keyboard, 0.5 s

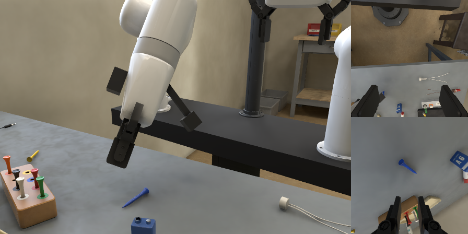R -86 196 442, -33 84 -42, 21 -37 -90, 27. L 203 28 545, 0 100 0, 82 0 -57, 89. Camera 273, 0 31 95, 100 0 0

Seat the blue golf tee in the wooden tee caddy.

R> d30 f15 s5 i16 q32 j8
